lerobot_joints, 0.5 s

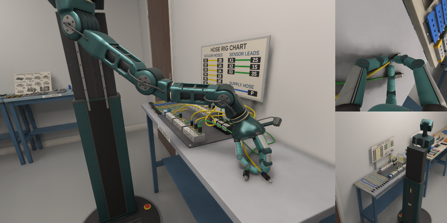R joints -49 46 40 10 -51 100, 547 452 901, 62 -6 -79, 30 -90 31, 18, tips 0 -17 153, 15 8 152, -15 9 152. Torso joints 729. Base. Camera 870 56 1230, -90 31 -30, 34 94 -6
{"j1.pos": -49.4, "j2.pos": 46.5, "j3.pos": 40.3, "j4.pos": 10.0, "j5.pos": -51.1, "j6.pos": 99.7, "grip.pos": 12, "thumb_x.pos": 0.0, "thumb_y.pos": -17.3, "thumb_z.pos": 152.5, "index_x.pos": 14.7, "index_y.pos": 8.5, "index_z.pos": 152.4, "middle_x.pos": -14.9, "middle_y.pos": 8.6, "middle_z.pos": 152.0, "t1.pos": 728.5, "forward.pos": 0.0, "left.pos": 0.0, "turn_left.pos": 0.0}

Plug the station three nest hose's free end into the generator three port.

{"j1.pos": -49.0, "j2.pos": 49.3, "j3.pos": 30.8, "j4.pos": 11.5, "j5.pos": -44.7, "j6.pos": 97.5, "grip.pos": 6, "thumb_x.pos": 0.0, "thumb_y.pos": -12.6, "thumb_z.pos": 152.2, "index_x.pos": 10.7, "index_y.pos": 6.5, "index_z.pos": 152.4, "middle_x.pos": -12.2, "middle_y.pos": 7.4, "middle_z.pos": 152.3, "t1.pos": 728.2, "forward.pos": 0.1, "left.pos": 0.0, "turn_left.pos": 0.0}
